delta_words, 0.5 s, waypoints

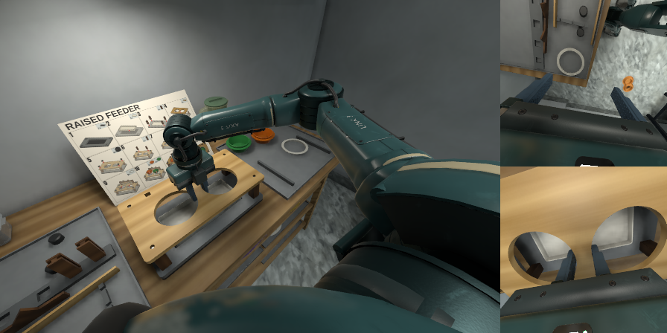R -150 419 348, 1 100 0, 72 -1 69, 29. L -460 255 -135, 0 100 1, 69 1 -72, 110. Base. Head -34 42. Camera 536, 0 67 74, 100 0 0

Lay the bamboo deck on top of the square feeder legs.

R down 11 tipnear 1 close 29 L right 0 B500499500 E503500
